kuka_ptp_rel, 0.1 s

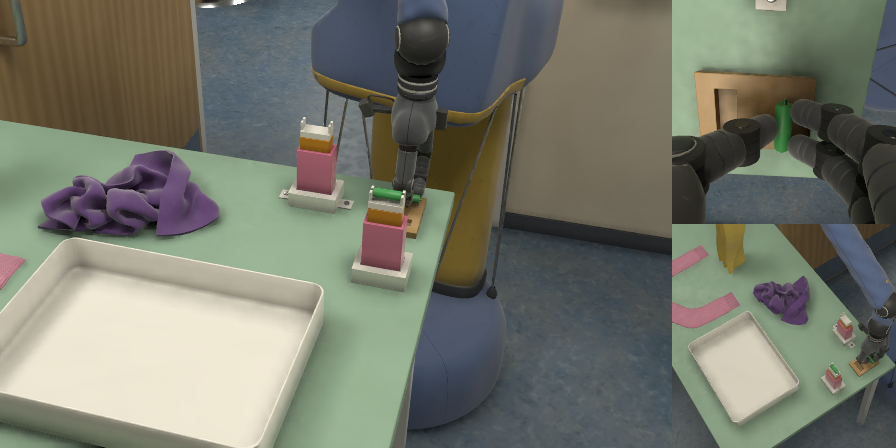R joints 123 -2 -109 125 -55 17 22, 455 176 40, 0 0 -100, -97 -25 0, 8, tips 0 -16 177, 15 14 178, -15 14 178. Torso joints 537. Camera 1507 603 803, -71 -38 -60, -48 88 2

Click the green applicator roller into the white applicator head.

PTP_REL {A1 1.56, A2 0.64, A3 0.89, A4 -0.05, A5 -0.01, A6 1.91, A7 -0.06}
GRIP(0.0)
